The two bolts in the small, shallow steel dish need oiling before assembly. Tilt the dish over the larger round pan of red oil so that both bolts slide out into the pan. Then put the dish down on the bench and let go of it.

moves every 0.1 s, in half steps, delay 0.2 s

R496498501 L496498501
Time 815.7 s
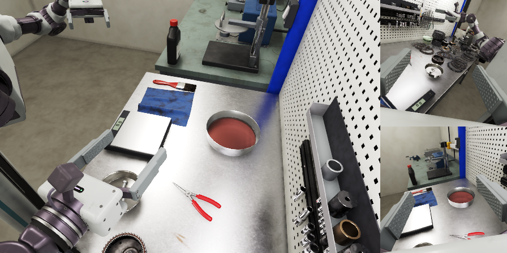C547 R476587313544507590590488457104e387613259 L417593441535507406407493465104e341626519

hold
L496494501
Re498494501 L496490501e500492500
Re496492501 L496484501e500486500
R496500499e494488502 L496482501e500480500
Re494488502 L496478499e500478500
Re492484503 L497474499e502474499
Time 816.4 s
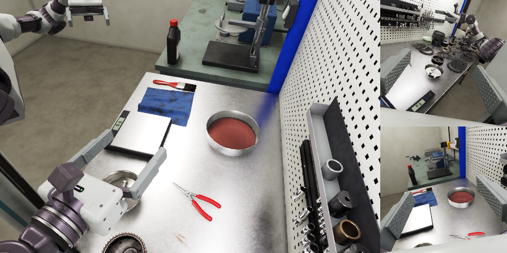C547 R476587313544507590590488457104e386611259 L417590441535507406407493465104e341623519

Re492480503 L498468501e502470499
Re491478503 L496464501e502466499
Re490476501 L496462501e500462500
R496500501e490474501 L496460499e500460500
Re491470503 L496456501e500456500
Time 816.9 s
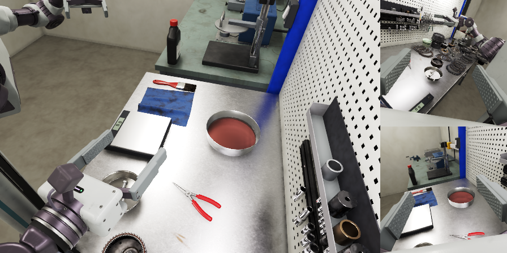C547 R476587313544507590590488457104e384607260 L417582441535507406407493465104e341616519

Re491468503 L496454501e500454500
Re491466503 L496452501e502454499
Re491466503 L496450501e502452499
Re492464503 L496448501e502450499
Re492462503 L496450501e500450500
